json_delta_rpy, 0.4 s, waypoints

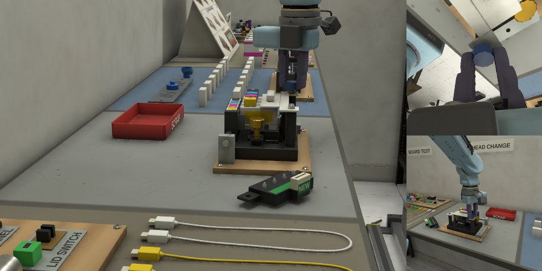R 385 -30 960, 0 0 -100, 91 -42 0, 20. Base. Camera 406 961 1141, 13 -95 -27, -99 -14 -1

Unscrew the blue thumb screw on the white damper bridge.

{"arm": {"position": {"x": 2.3, "y": -7.5, "z": 0.0}, "rotation": {"roll": 0.0, "pitch": 0.0, "yaw": 44.6}, "grip": 0.14}, "base": {"forward": 0.0, "left": -0.1, "turn_left": 0.0}}
